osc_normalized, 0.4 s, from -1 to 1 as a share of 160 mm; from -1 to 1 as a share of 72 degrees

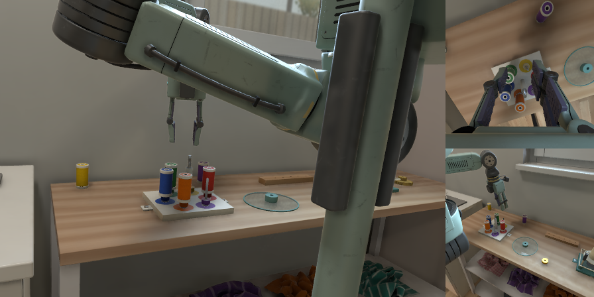R 637 99 153, 19 -9 -98, -33 -94 2, 42. Base. Camera -125 406 280, 87 -47 -18, -46 -88 9

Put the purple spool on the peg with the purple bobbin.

[0.395, -0.391, -0.182, -0.019, -0.046, -0.216, 0.30, 0.000, 0.000, 0.000]
